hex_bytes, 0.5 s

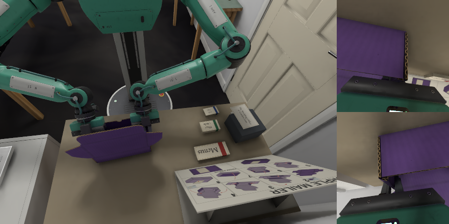R -258 630 237, 17 73 -67, 97 0 24, 10. L -55 646 290, 15 76 -64, 97 1 24, 9. Base. Camera 670, 4 83 55, 100 -4 0

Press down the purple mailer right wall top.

88D8008D080E80C7E9F018018027FB800800800EEE800800800
